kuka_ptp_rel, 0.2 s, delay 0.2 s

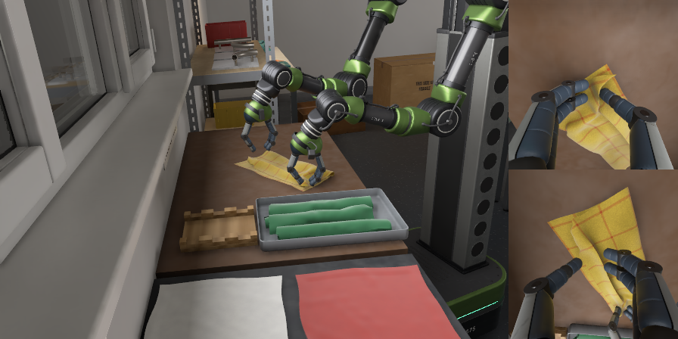R joints -14 27 86 -13 -76 -162, 670 -96 870, 0 0 -100, -100 9 0, 31, tips 0 -25 145, 12 23 146, -12 23 147. L joints -8 16 94 13 -71 166, 616 115 819, -1 -5 -100, 92 -40 1, 15, tips 0 17 145, 12 -15 146, -12 -15 146. Torso joints 568. Base. Camera 1187 1172 1370, -33 -86 -39, -92 39 -7

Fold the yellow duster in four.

R: PTP_REL {A1 -0.60, A2 -1.66, A3 2.62, A4 -1.63, A5 -1.56, A6 4.28}
R: GRIP(31.0)
L: PTP_REL {A1 -0.52, A2 0.87, A3 0.55, A4 0.21, A5 -1.48, A6 -1.51}
L: GRIP(31.4)
